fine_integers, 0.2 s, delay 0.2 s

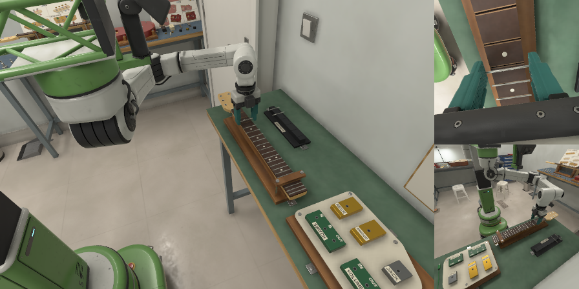R 745 205 92, 0 0 -100, 100 3 0, 55. Base. Camera 464 -490 662, 16 72 -68, 95 -30 -9
74499,20522,9198,21862,22555,-24,5508,0,0,0

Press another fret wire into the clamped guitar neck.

74513,20529,8705,21861,22555,-17,4408,-5,-2,-2
